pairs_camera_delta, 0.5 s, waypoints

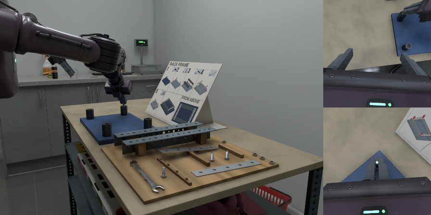R -180 -31 1243, 12 61 78, 99 2 -17, 6. L -434 -167 1271, 56 77 32, 27 19 -94, 110. Base. Camera 309, -1 -98 -20

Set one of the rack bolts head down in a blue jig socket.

R: position x=+0 y=+2 z=+1 rotation rx=+0.1 ry=+0.0 rz=+0.2 grip=+16 | L: position x=+0 y=+0 z=+0 | base forward=+0 left=+0 turn_left=+0.0
